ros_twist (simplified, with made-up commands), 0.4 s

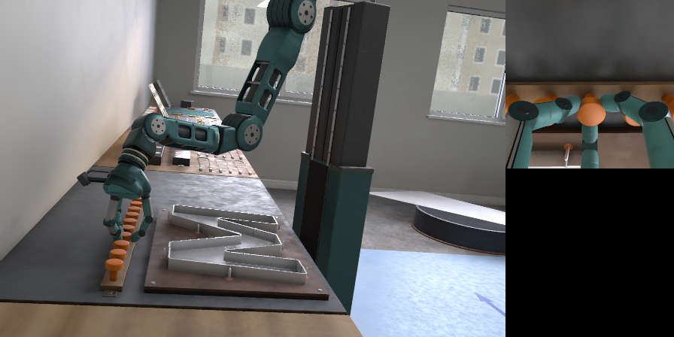R 505 169 48, 0 0 -100, -71 -71 0, 24, tips 0 -19 151, 19 11 152, -17 10 152. Base. Camera 673 1214 422, -39 -90 -19, -92 38 11

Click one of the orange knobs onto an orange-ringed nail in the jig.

twist: {linear: {x: 0.000, y: 0.000, z: 0.007}, angular: {x: 0.00, y: 0.00, z: 0.00}}
gripper: {position: 0.033}
thumb: {thumb_x: 0.000, thumb_y: 0.005, thumb_z: -0.005}
index: {index_x: -0.005, index_y: -0.003, index_z: -0.009}
middle: {middle_x: 0.004, middle_y: -0.002, middle_z: -0.009}
cmd_vel: {linear: {x: 0.000, y: 0.000}, angular: {z: 0.000}}
